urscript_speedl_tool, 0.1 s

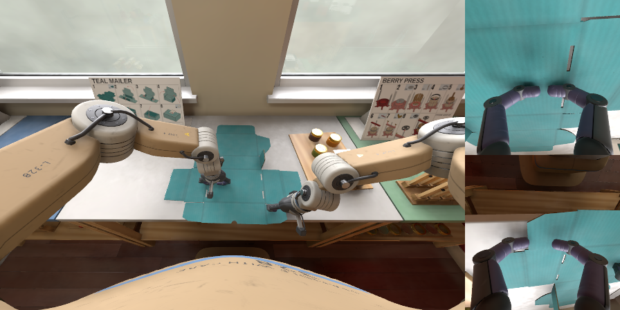R 178 593 199, -15 97 17, -99 -15 1, 34, tips 0 -28 132, 0 22 130. L -71 607 317, 0 98 19, -100 -1 3, 10, tips 0 15 124, 0 -11 124. Base. Head 0 52. Camera 1403, 0 79 62, 100 0 0

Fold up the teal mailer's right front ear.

speedl(in_tool([-0.015, 0.037, -0.089, -0.33, 0.02, 0.01]), a=5) # right
rq_move(218) # right
set_thumb([0.000, 0.014, -0.004]) # right
set_index([0.000, 0.000, 0.000]) # right
speedl(in_tool([0.000, 0.000, 0.000, 0.00, 0.00, 0.00]), a=5) # left
rq_move(210) # left
set_thumb([0.000, 0.000, 0.000]) # left
set_index([0.000, 0.000, 0.000]) # left
set_base([0.000, 0.000, 0.00])
set_head([0.00, 0.00])
